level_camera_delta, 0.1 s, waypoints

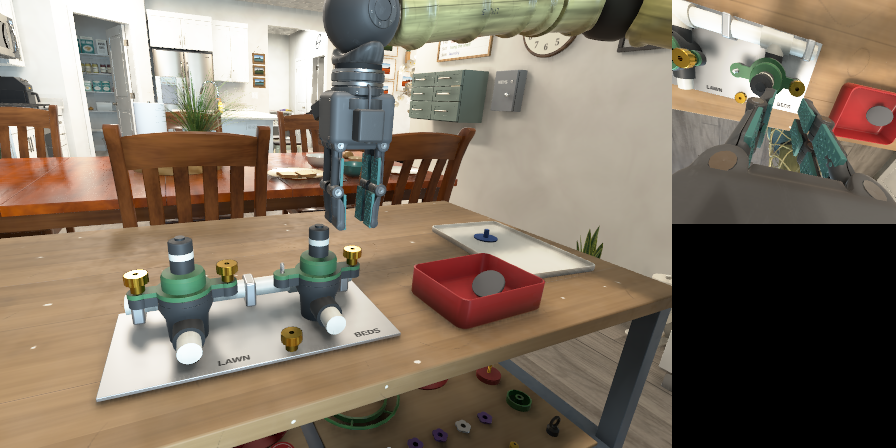R 25 137 480, 0 100 0, 94 0 34, 31. Camera 1105, 1 31 95, 100 -4 0

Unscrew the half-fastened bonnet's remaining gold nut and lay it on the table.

R509520512500520500500
